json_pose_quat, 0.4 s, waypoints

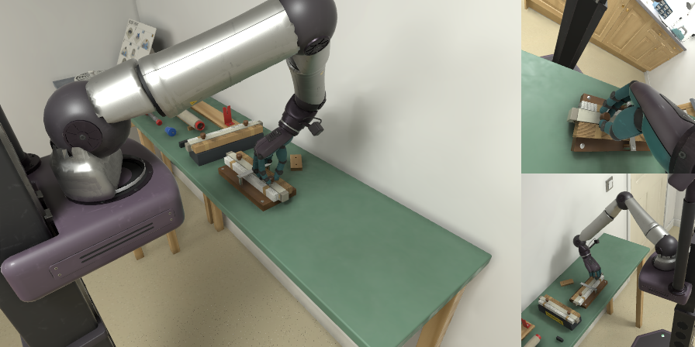R 458 62 67, 0 0 -100, -92 38 0, 10, tips 15 33 124, 24 58 126, 6 59 125, -10 40 63, -21 39 57. Base. Camera -29 -531 594, 50 66 -56, 77 -63 -5
{"arm": {"position": [0.458, 0.062, 0.067], "rotation": [0.000, -0.556, 0.831, 0.000], "gripper": 0.010, "thumb": [0.015, 0.033, 0.124], "index": [0.024, 0.058, 0.126], "middle": [0.006, 0.059, 0.125], "ring": [-0.010, 0.040, 0.063], "little": [-0.021, 0.039, 0.057]}, "base": [0.000, 0.000, 0.000]}

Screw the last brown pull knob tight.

{"arm": {"rotation": [0.000, -0.244, 0.970, 0.001], "gripper": 0.000, "thumb": [0.017, 0.050, 0.119], "index": [0.022, 0.049, 0.123], "middle": [0.006, 0.051, 0.122], "ring": [-0.010, 0.040, 0.059], "little": [-0.021, 0.039, 0.054]}}
